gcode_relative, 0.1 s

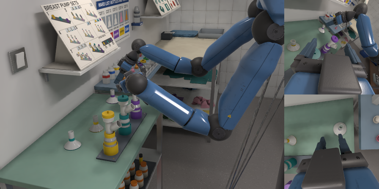R 753 -208 967, 53 5 -85, 10 -100 0, 44. L 592 54 1067, 45 -85 -29, -77 -53 35, 94. Base. Camera 190 1126 1485, 28 -88 -39, -95 -30 -2

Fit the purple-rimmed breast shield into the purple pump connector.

T1 G91 G1 X11.5 Y-11.3 Z-10.9 A0.1 B-0.7 C-1.5 S44.3
T2 G91 G1 X10.3 Y-20.7 Z4.0 A-3.2 B-0.1 C-0.6 S93.9
